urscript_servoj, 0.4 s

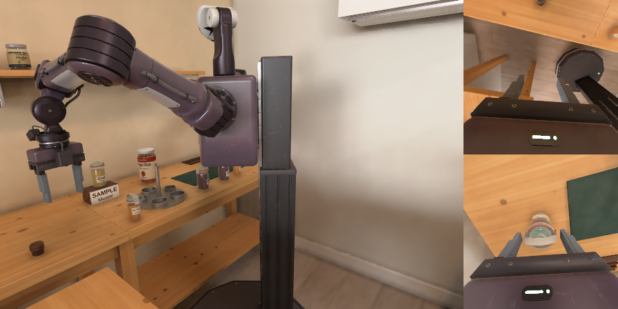R joints 22 112 -104 56 -14 54 -61, 18 -816 104, 1 0 -100, 72 70 0, 80. L joints 136 54 -130 110 -81 23 108, 447 288 234, 0 1 -100, -51 -86 0, 68. Torso joints 619. Base. Camera -26 937 494, 7 -97 -25, -100 -6 -3
servoj([0.3779, 1.9544, -1.8152, 0.9765, -0.2372, 0.9347, -1.0575]) # right
rq_move(70) # right
servoj([2.3681, 0.9388, -2.2627, 1.9222, -1.4146, 0.4069, 1.8930]) # left
rq_move(98) # left
set_torso([0.619])
set_base([0.000, 0.000, 0.0000])

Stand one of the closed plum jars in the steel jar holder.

servoj([0.3410, 1.9906, -1.7796, 0.9976, -0.2440, 0.9542, -1.0686]) # right
set_base([0.000, 0.000, 0.0002])
